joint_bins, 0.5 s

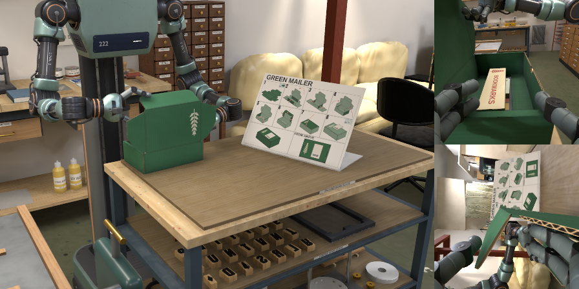R joints 5 14 100 96 -80 96, 477 -79 234, 16 98 -9, 15 -11 -98, 55, tips 0 -38 146, 12 35 147, -12 34 147. L joints -3 16 88 95 -88 -11, 402 106 99, 3 -98 -19, -99 -1 -11, 65, tips 0 42 145, 12 -40 147, -12 -40 146. Torso joints 841. Base. Camera 1845 -741 636, -78 53 -33, 57 82 0

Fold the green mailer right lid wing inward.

132 150 123 151 130 190 110 128 128 128 128 128 128 128 128 128 128 128 128 128 128 128 143 128 128 128 128 128 128 128 128 128 128 128 128 128
